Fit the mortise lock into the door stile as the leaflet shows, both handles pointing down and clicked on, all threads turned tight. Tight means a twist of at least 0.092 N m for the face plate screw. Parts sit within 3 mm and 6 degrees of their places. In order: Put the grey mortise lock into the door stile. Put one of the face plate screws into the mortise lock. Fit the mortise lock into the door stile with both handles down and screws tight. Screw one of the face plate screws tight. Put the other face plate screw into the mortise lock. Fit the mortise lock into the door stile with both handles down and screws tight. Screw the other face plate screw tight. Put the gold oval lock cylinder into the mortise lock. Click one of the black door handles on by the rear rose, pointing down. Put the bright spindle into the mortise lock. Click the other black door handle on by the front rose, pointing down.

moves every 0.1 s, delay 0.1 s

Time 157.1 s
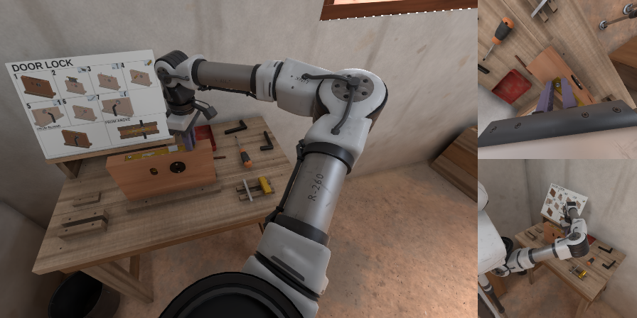C547 R462609364499600500479500402016e540545317

R500500499500486500500
R500501499500463499500
R500501500500446499500
R499500500500441500500
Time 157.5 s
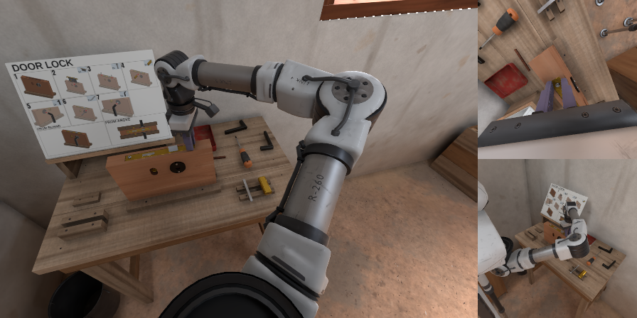C547 R462609364500600500503500400016e540547318

R500500500500440500500
R500501500500439500500
R500500500500452500484
R500500500500476500500
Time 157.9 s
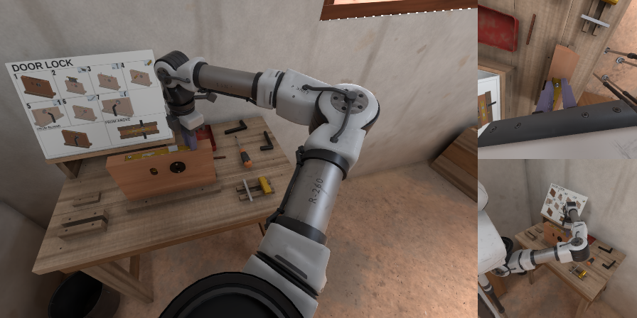C547 R461609364500600500578500438016e541552320

hold
hold
hold
hold
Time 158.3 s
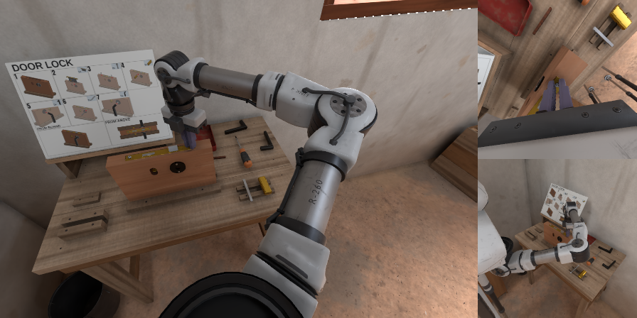C547 R461609364499600500590500455008e541554320

R501500500500513500500
R501500500500536500500e499495499
R501500500500554500500
R500500500500560500500
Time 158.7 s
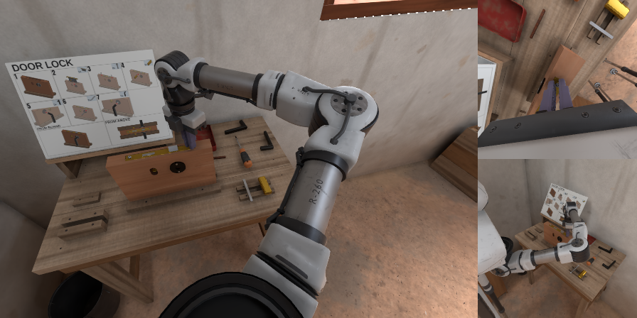C547 R461609364499600500577501436008e541553320

R500500499499560500500
R500500500499560500500
R500500500500548500500
R500500500500525500500
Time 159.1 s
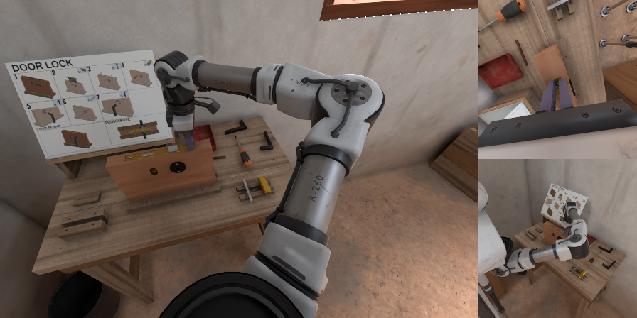C547 R462609364500600499502499400008e540546318

hold
hold
R500500501500500500510
R500500501500500500508
hold
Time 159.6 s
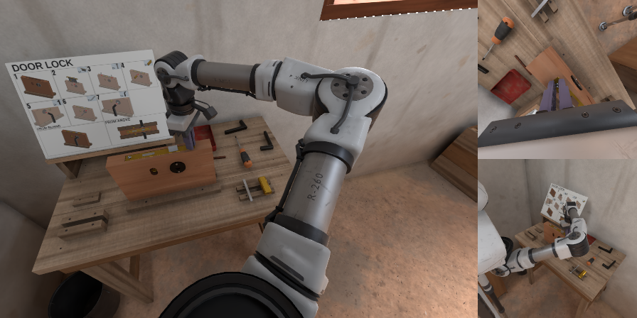C547 R462609364500600499480499402008e539544317

hold
hold
hold
R500500499500496500500
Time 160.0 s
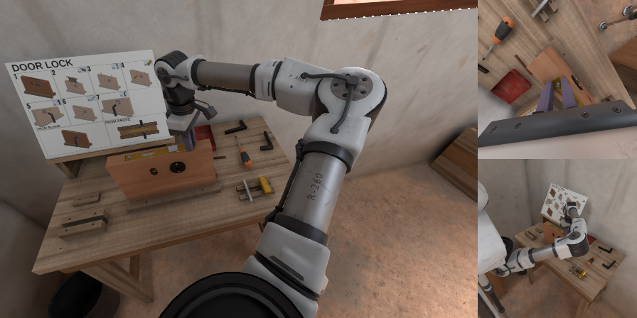C547 R462609364500600499480499402016e539544317

R500500499500476500500
R500500500500454500500
R500500500500442500500e504518505
R499500500500440500500
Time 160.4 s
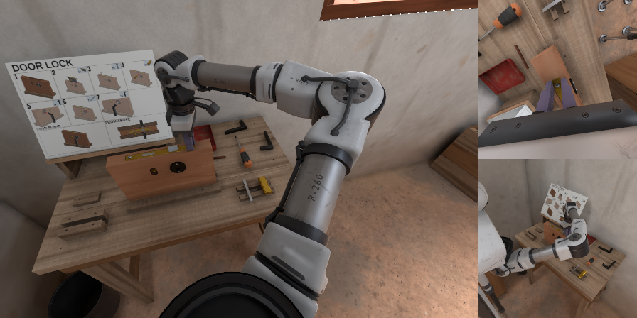C547 R462609364500600499513499401016e540547318

R499500500501440500500
R500500500501444500484
R500500500500464500500
hold
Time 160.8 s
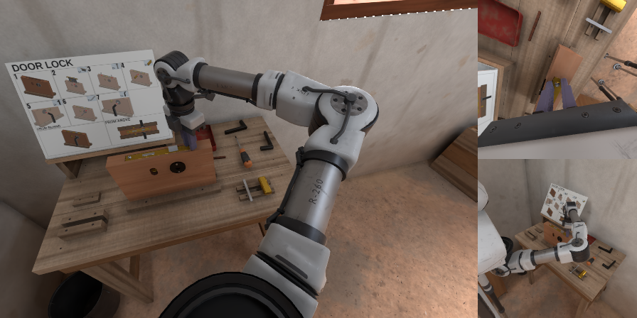C547 R461609364499600500583500444016e541553320

R500500500500498500500
R500500500
hold
R501500500500504500500
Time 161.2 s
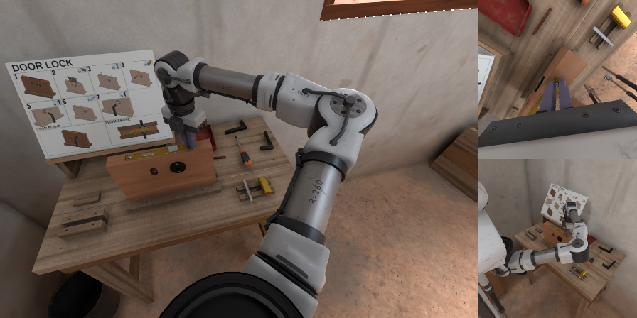C547 R461609364499600500589500455008e541554320

R501500500500524500500
R501500500500546500500
R501500500500558500500e498488497
R500500499499561500500
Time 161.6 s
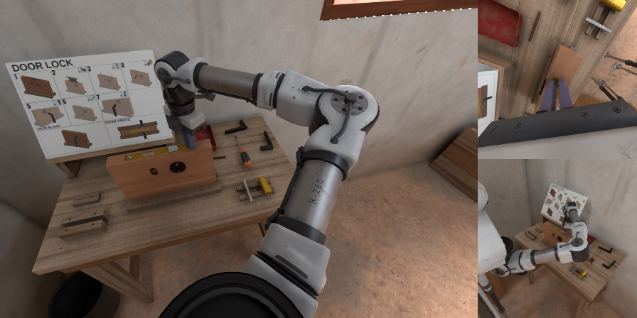C547 R461609364499600500570501429008e541552319

R500500500499561500500
R500500500499557500500
R500500500500536500500
R500500500500514500500
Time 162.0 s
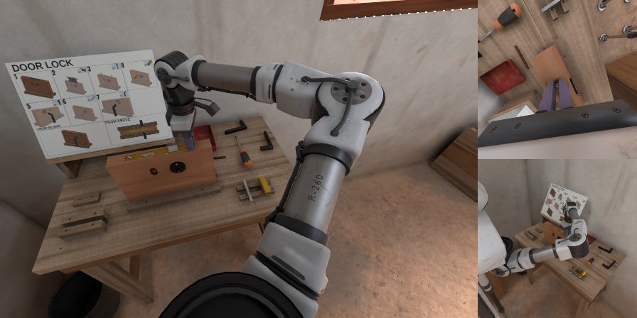C547 R462609364500600499492499400008e539546318

hold
hold
R500500501500500500510
hold
hold
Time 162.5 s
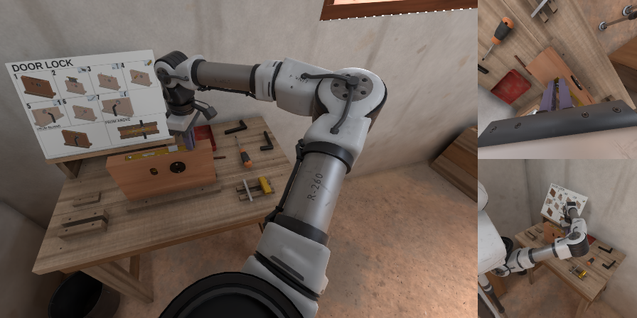C547 R462609364500600499480499402008e539545318

R500500500
hold
hold
hold
R500491500501495500500
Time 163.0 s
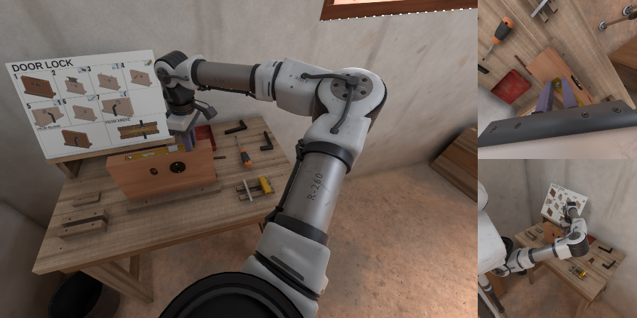C547 R462609364500600499480499402018e539545318

R502482499502488500528
R507479497503473500500
R513483494504459500500e519506491
R519490493505451499500
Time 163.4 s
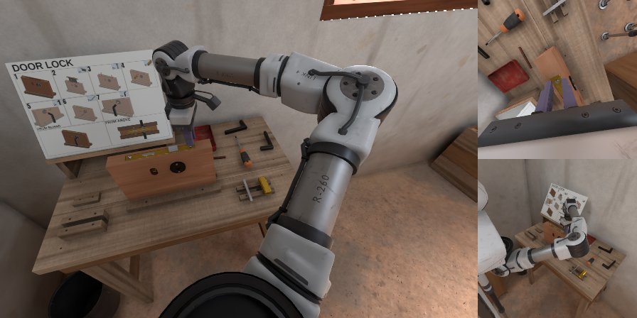C547 R463603363499600503507503400018e541543316

R522497492506448498500
R523501491507446497500
R523504491507446496500
R523508492507446495500
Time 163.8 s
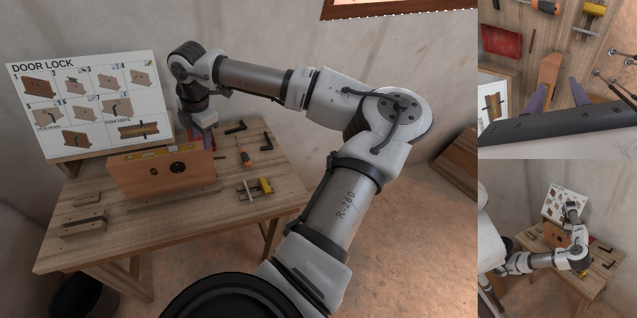C547 R473601360497599511574510433046e552548310

R524510493507447493500
R524512493508447492500e525522481
R524513492508447491500
R524515492508447490500
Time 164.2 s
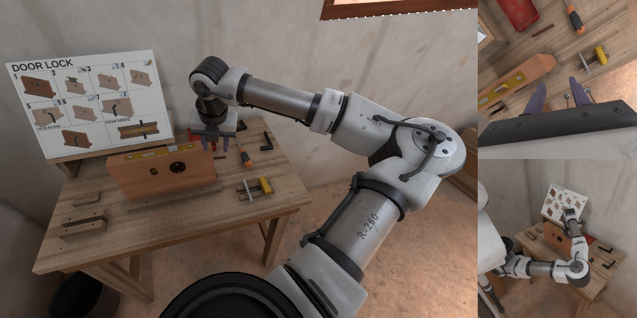C547 R483605356495598519600504505046e563556302

R524516493508447489500
R524518493508448488500
R525519492509448487500
R525519492510448486500
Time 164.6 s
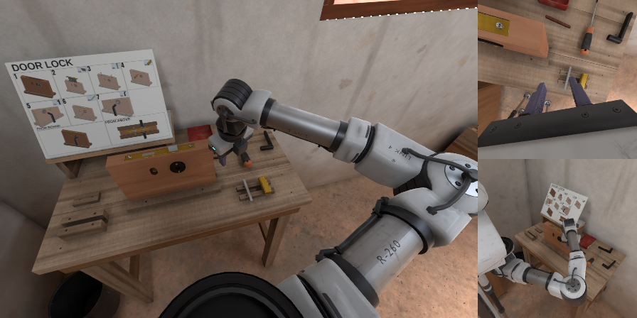C547 R493612353493596526568485572046e572564292

R525519492510449485500
R525520492510449484500
R526521492510449483500
R526521492510450482500
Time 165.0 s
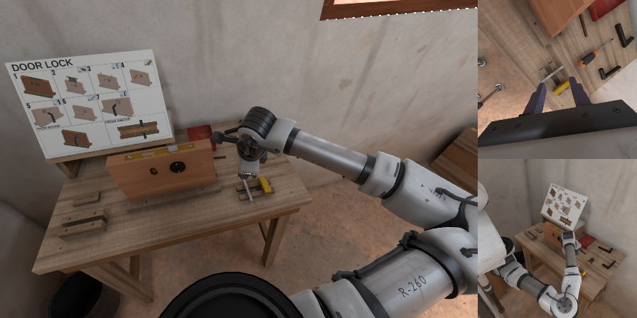C547 R502620350491594534507467594046e581570277

R526522492510450481500
R526523492511451479500
R526523492512451479500
R525523492511452478500
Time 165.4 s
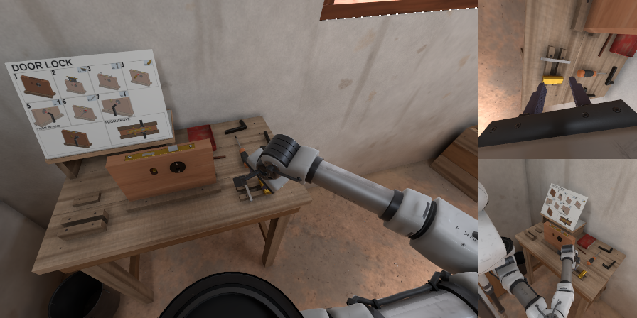C547 R514630347489590542429463560046e585573261

R524524493511452477500
R521526496512454476500
R517526499511458478500e500497484
R509523504508471484500
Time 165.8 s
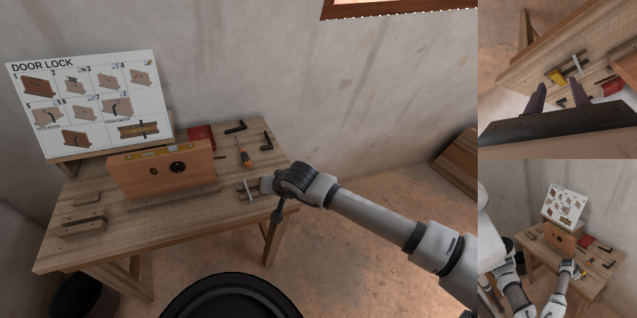C547 R524641345487586549401488495046e587572247

R502519508504485491500
R499512506
R499504502500498499500
R500500500
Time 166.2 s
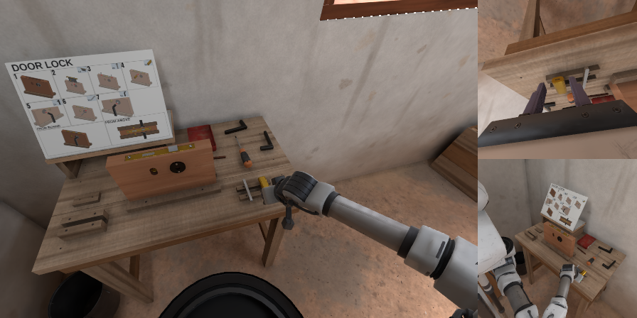C547 R525648347486585551403500474046e587573248

hold
R500501502
R498508507
R496514513
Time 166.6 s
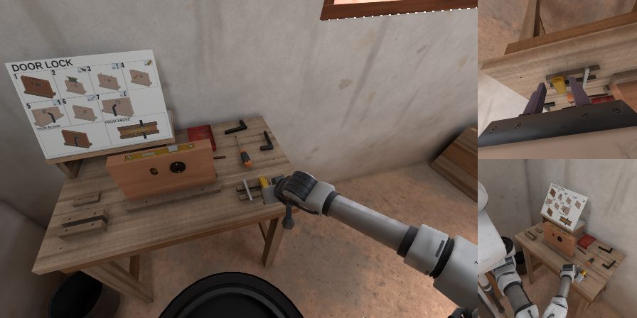C547 R525648347486585551404500473046e587573248

R496517514
R497516511
R498509505
R499503502
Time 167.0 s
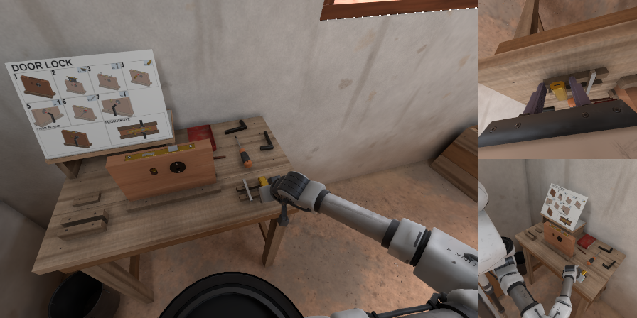C547 R523655352486585551404500473046e586578255

R500500500500501500500
R500500500500501500460
R500500500500500500460
R500500500500500500460
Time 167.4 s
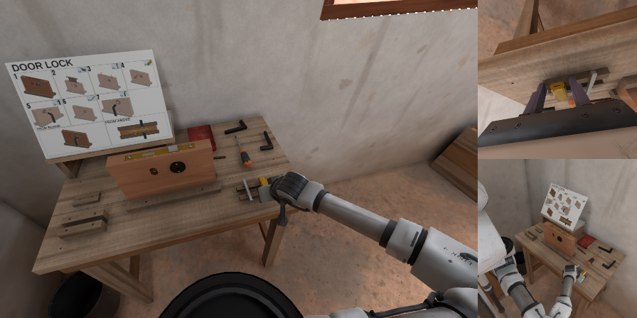C547 R523655353486585551403500474046e586579255

hold
R500500500500500500465
hold
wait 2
R500490500500500501500
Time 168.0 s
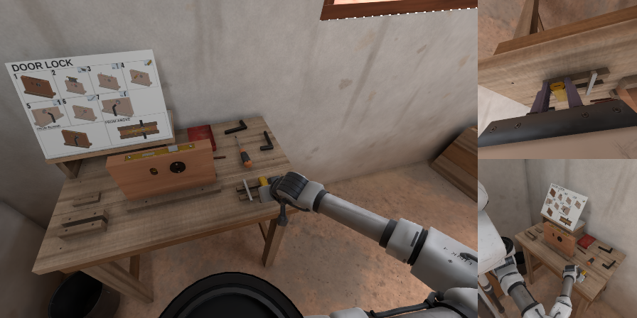C547 R523655353486585551403500474029e586579255

R497480499500500503500
R485476497499500511500e502495491
R471478493498501520500
R457481490497501527500
